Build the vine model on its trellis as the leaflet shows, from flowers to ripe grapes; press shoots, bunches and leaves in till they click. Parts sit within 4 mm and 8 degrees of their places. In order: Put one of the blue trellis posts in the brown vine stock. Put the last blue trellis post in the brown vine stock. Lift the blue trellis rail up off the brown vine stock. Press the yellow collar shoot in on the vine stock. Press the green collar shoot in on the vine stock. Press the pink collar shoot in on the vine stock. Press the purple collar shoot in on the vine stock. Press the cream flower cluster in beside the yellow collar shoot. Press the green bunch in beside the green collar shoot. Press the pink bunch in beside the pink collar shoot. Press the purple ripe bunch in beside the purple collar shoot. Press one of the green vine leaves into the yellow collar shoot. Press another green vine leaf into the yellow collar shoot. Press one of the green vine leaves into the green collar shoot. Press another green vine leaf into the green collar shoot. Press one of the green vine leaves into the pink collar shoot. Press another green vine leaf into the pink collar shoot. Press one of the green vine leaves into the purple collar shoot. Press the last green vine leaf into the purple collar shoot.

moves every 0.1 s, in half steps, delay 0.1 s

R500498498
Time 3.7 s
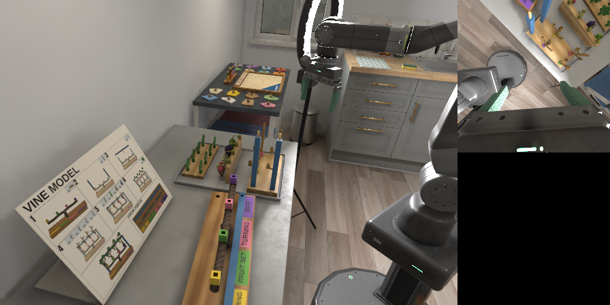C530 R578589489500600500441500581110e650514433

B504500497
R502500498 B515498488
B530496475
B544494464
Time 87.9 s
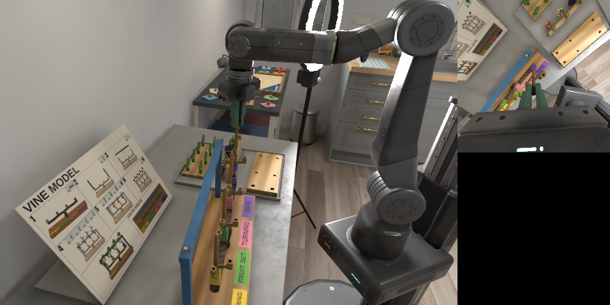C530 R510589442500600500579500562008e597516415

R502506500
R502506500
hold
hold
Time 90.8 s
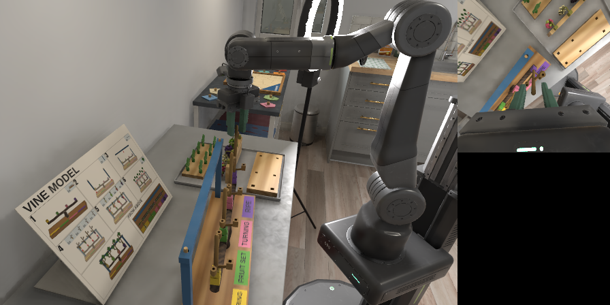C530 R510592443500600500579500562032e597516415

R503434504500504500500
R502452514500516498500
R502482526499530496500
R500518540501548492500
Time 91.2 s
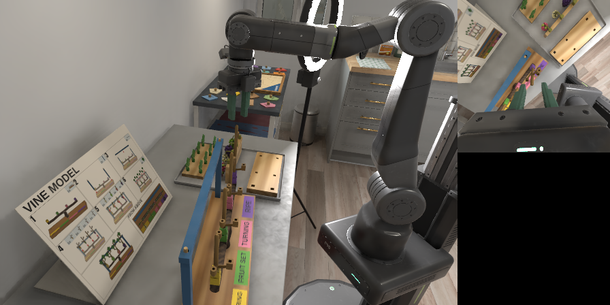C530 R510582446501600500585499552032e597516416

R503542554500564490500
R502556562502572488500
R502558564504576487500
R502556564506576487500
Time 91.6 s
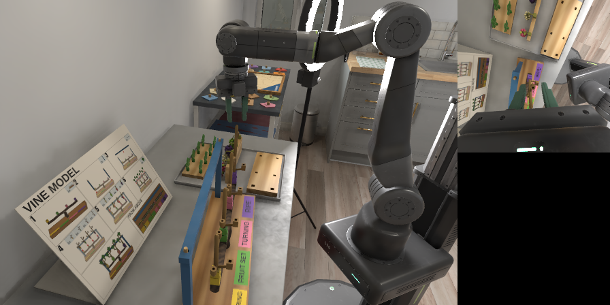C530 R510593458510599498599490504032e587519421

R505556566506576487500
R505556566508576487500
R504556564512576486500
R504556564514574484500
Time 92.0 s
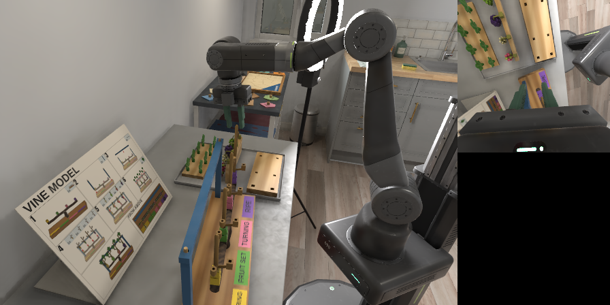C530 R511605473518598495584482449032e576524429

R502556564514574486500
R502556564516574485500
R504554564518574485500
R504554564519572483500
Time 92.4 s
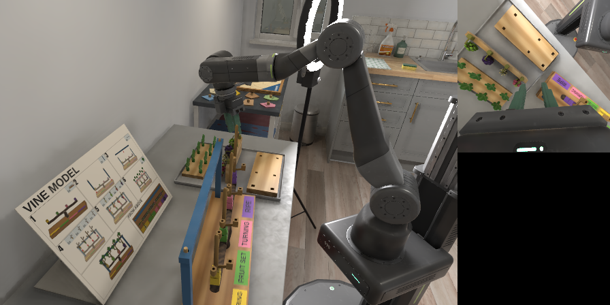C530 R511618487527596493542482411032e566531438

R504554564519572483500
R504552560522568484500
R503550554520560487500
R502554540516546489500
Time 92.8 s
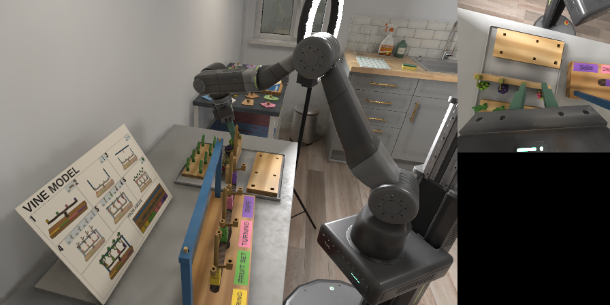C530 R511629500535593491493494400032e556541448

R503556528513530492500
R502546514508516497500
R503532504
hold
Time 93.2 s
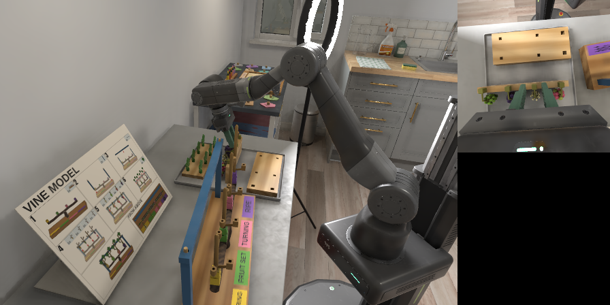C530 R511639504537593491478500402032e552546452

R502504498500500500500
R502498498
hold
hold
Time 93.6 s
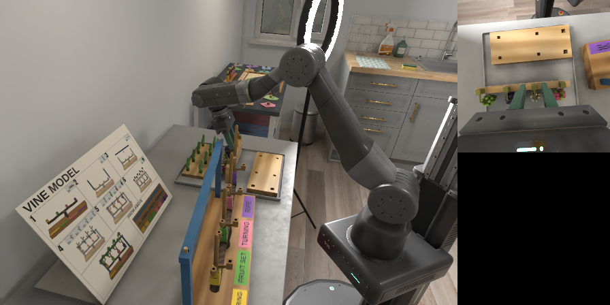C530 R511640504537592491478500403032e552546452

hold
R502514500
R502530500
R502536500
R502528498
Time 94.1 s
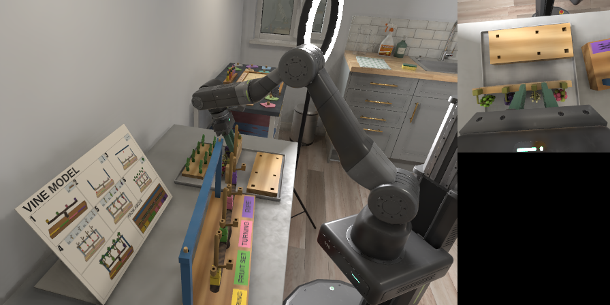C530 R511643504537592491478500402032e551548453

R502514498
R502504498
hold
R502498500502500500468
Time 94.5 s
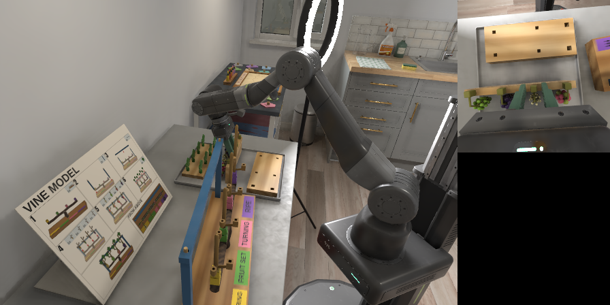C530 R511647504537592491478500402032e550549454

hold
hold
hold
hold
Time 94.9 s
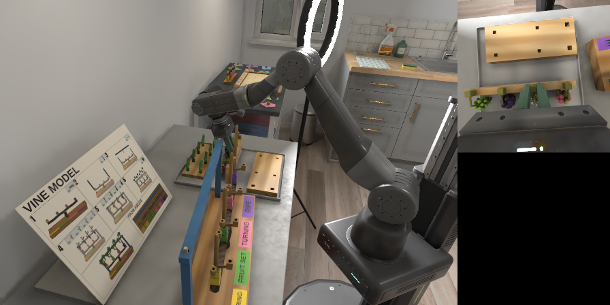C530 R511647504537592492478500402012e550549454

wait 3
R502486500
R502468500
R504442497
R505420495498498502500
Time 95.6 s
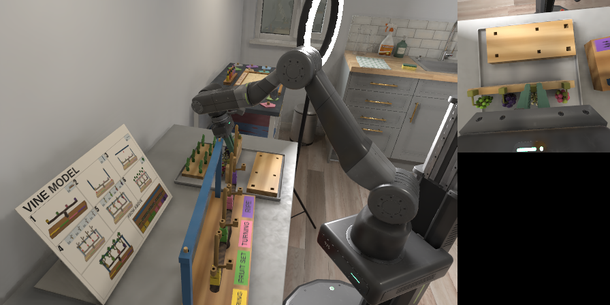C530 R511643504537592492478500402012e552547452

R513402480495488505500
R526398461491476508500
R546418432487460510500
R560442407484446515500
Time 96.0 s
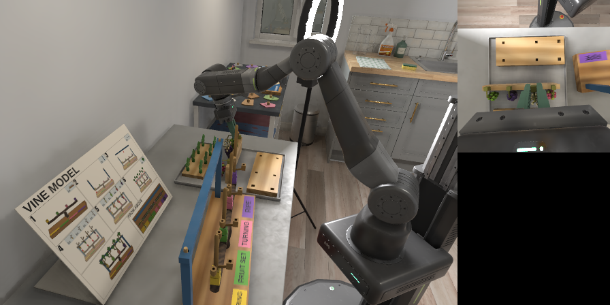C530 R515623498534594492490495401012e563534444

R568458392483436519500
R567462388481432519500
R558466385483430519500
R548470383485428519500
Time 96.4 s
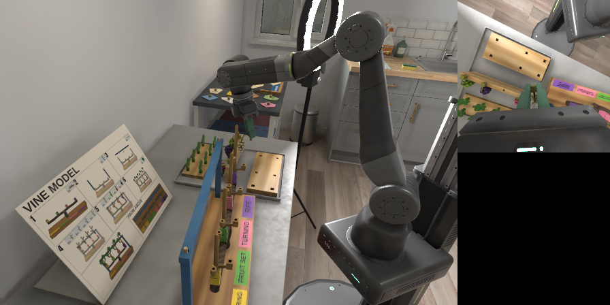C530 R528614475524597495538485409012e586520427

R535476379487426518500
R523482377489426520500
R508486377491426520500
R496490377493426517500
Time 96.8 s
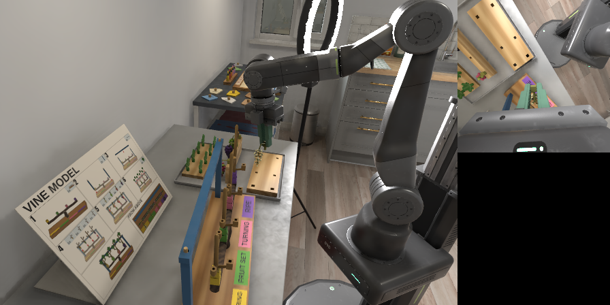C530 R535610450512599497582488444012e607514415

R486496375495426517500
R479498374497426517500
R475498374501426518500
R474498375503426518500
